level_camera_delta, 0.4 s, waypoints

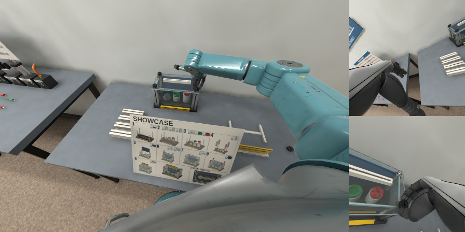R 131 424 539, -1 100 0, 64 1 77, 19, tips 13 27 124, 24 60 125, 6 62 125. L -479 177 142, 0 100 0, 34 0 -94, 96, tips 15 12 123, 21 -106 124, 4 -106 125. Base. Head -20 52. Camera 1390, 0 79 62, 100 0 0

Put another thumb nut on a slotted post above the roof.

R501500499500586499485t505524492i498490496m500491496 L500500501500500500500 B500500500
